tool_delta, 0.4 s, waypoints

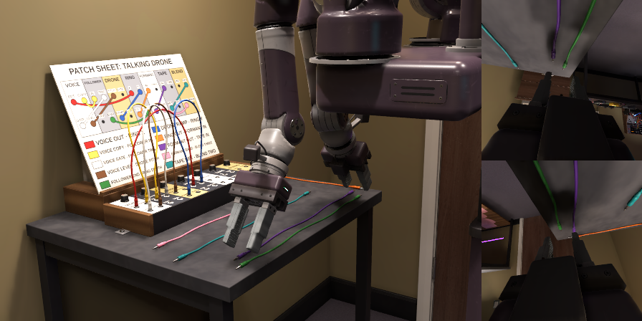R 260 366 1260, 37 79 49, -80 0 60, 40. L -9 365 905, -36 79 -50, 81 0 -59, 40. Base. Camera 409, -1 24 97, 100 3 0

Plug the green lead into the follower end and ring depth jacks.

R513498519499499500474 L515503519501500501474
